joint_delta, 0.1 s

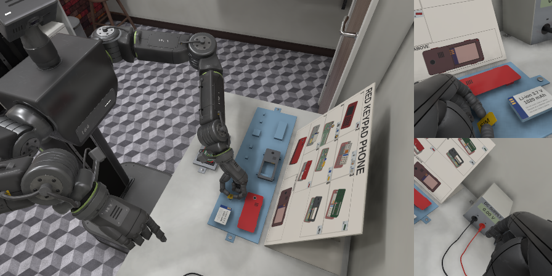R joints -13 122 26 120 96 -56 49, 474 -287 239, 0 0 -100, 100 0 0, 61, tips 13 -11 103, 13 89 104, 5 37 63, -9 34 56, -18 33 50. L joints 85 23 -104 90 46 -38 102, 585 -57 8, -2 -53 -85, -100 3 0, 4, tips 15 -26 90, 15 -49 92, 5 -36 59, -8 -35 52, -18 -33 48. Torso joints 610. Camera 702 -399 760, -28 55 -78, 93 37 -7

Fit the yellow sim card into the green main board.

R501500500501500500500501t500500500i500500500m500500500r500500500l500500500 L529509499533521461491498t501499500i500501499m500500500r500500500l500500500
